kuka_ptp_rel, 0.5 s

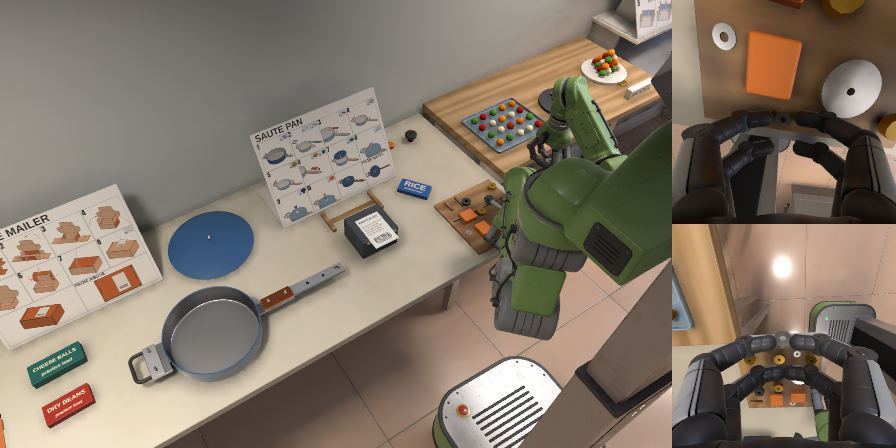R joints 12 -26 88 49 123 144 -70, 462 -277 960, 0 0 -100, -100 -1 0, 12, tips 18 -15 130, 18 13 131, -18 6 129, -18 -6 129. L joints -44 -19 58 59 139 121 -77, 363 -73 825, 0 -1 -100, 19 -98 1, 20, tips 19 18 130, 18 -19 130, -18 -18 131, -18 18 131. Torso joints 748. Base. Camera -240 763 2041, 57 -28 -77, -48 -88 -3

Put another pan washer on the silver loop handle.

R: GRIP(0.0)
L: GRIP(8.0)
L: SET_thumb({thumb_x 0.0, thumb_y -3.3, thumb_z -0.4})
L: SET_index({index_x 0.0, index_y 6.2, index_z -0.4})
L: SET_middle({middle_x 0.0, middle_y 7.1, middle_z 0.1})
L: SET_ring({ring_x 0.0, ring_y -7.0, ring_z 0.0})
